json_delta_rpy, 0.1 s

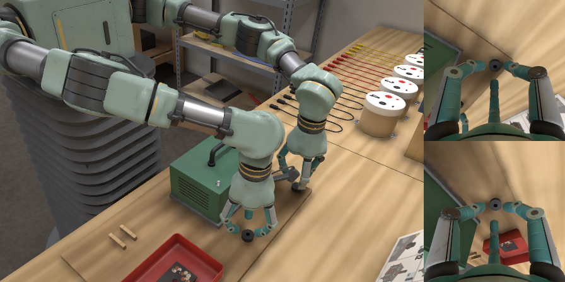R 636 -34 58, 0 0 -100, 50 -87 0, 37, tips 0 -27 146, 23 13 146, -23 13 147. L 647 173 57, 0 0 -100, 42 91 0, 38, tips 0 27 147, 23 -13 147, -24 -14 146. Base. Camera 869 -458 632, -50 63 -60, 77 63 2

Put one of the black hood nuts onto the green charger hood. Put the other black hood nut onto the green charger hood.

{"right": {"position": {"x": 1.6, "y": 0.2, "z": -9.4}, "grip": 0.27}, "left": {"position": {"x": 1.2, "y": -0.7, "z": -9.0}}}
